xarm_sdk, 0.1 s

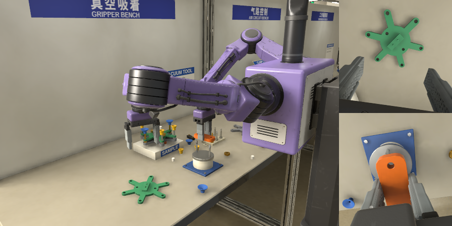R 386 2 145, 0 -1 -100, -2 -100 1, 39. L 450 300 197, 0 0 -100, 40 92 0, 94. Base. Camera -254 926 585, 64 -71 -29, -75 -67 -3
right.set_servo_cartesian([385.5, 1.9, 145.4, 179.4, 0.3, -1.3])
right.set_gripper_position(355)
left.set_servo_cartesian([449.6, 300.0, 196.5, 180.0, 0.0, 156.5])
left.set_gripper_position(850)
base.move(0.0, 0.0, 0.0)

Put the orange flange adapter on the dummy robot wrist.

right.set_servo_cartesian([385.7, 10.6, 139.3, 179.9, 0.0, -3.5])
right.set_gripper_position(265)
left.set_servo_cartesian([449.4, 299.1, 196.7, 180.0, 0.0, 156.5])
base.move(0.1, 0.0, 0.0)
